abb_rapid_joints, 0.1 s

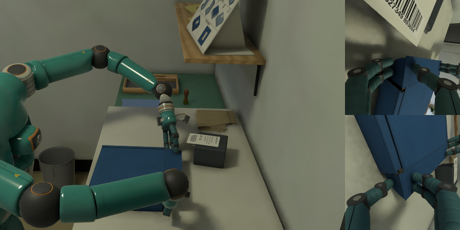R joints 89 54 -67 63 130 -69 -58, 610 -121 52, -1 71 -70, 24 68 69, 32, tips 0 -26 146, 12 24 146, -12 24 147. L joints 101 66 -95 79 -35 43 -64, 616 146 49, 21 -68 -71, 20 -67 71, 33, tips 0 25 146, 12 -25 147, -12 -25 147. Torso joints 449. Base. Camera 595 -1053 765, 1 90 -43, 100 1 4
T_ROB_R: MoveAbsJ [89.0,54.3,-67.4,63.5,129.9,-68.7,-57.7], vmax, fine, tool0;
T_ROB_R: g_MoveTo 32.5;
T_ROB_R: Set_thumb [0.0,-25.5,145.6];
T_ROB_R: Set_index [11.5,23.7,146.2];
T_ROB_R: Set_middle [-11.5,24.4,146.6];
T_ROB_L: MoveAbsJ [101.5,65.6,-94.7,79.0,-35.2,43.2,-64.4], vmax, fine, tool0;
T_ROB_L: g_MoveTo 32.7;
T_ROB_L: Set_thumb [0.0,25.2,145.7];
T_ROB_L: Set_index [11.5,-24.6,146.5];
T_ROB_L: Set_middle [-11.5,-24.6,146.9];
Set_torso [448.8];
Set_base [0.0,0.0,0.0];

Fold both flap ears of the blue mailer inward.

T_ROB_R: MoveAbsJ [89.1,54.4,-67.4,63.5,129.9,-68.7,-57.5], vmax, fine, tool0;
T_ROB_R: g_MoveTo 29.7;
T_ROB_R: Set_thumb [0.0,-24.7,145.9];
T_ROB_R: Set_index [11.5,22.4,146.7];
T_ROB_R: Set_middle [-11.5,22.7,146.5];
T_ROB_L: MoveAbsJ [101.4,65.7,-94.7,78.9,-35.3,43.4,-64.5], vmax, fine, tool0;
T_ROB_L: g_MoveTo 28.5;
T_ROB_L: Set_thumb [0.0,22.2,143.7];
T_ROB_L: Set_index [11.5,-24.6,146.8];
T_ROB_L: Set_middle [-11.5,-22.6,145.9];
Set_base [0.0,0.1,0.0];
